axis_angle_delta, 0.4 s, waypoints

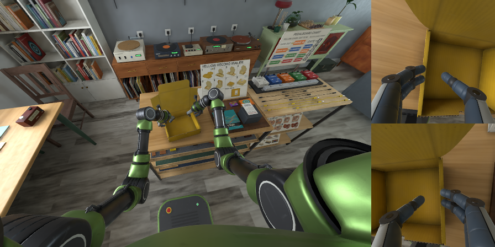R 657 -164 98, 28 19 -94, 20 -97 -14, 31, tips 0 -25 146, 12 22 146, -12 23 147. L 619 26 97, 32 -8 -94, 17 -98 14, 31, tips 0 25 146, 12 -23 147, -12 -23 147. Base. Head -10 54. Camera 106 -13 774, 58 -10 -81, -17 -99 0

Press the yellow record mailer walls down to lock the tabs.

right position: -1.0 1.2 -0.4; rotation: 0.89 0.45 -0.04 20.6; gripper: 3.0; thumb: 0.0 0.0 0.0; index: 0.0 -0.1 0.0; middle: 0.0 0.0 -0.1
left position: 0.2 -1.3 -0.4; rotation: -0.99 0.10 -0.13 20.7; gripper: 3.0; thumb: 0.0 0.0 0.0; index: 0.0 -0.1 -0.1; middle: 0.0 0.0 0.0
base: 0.0 0.0 0.0
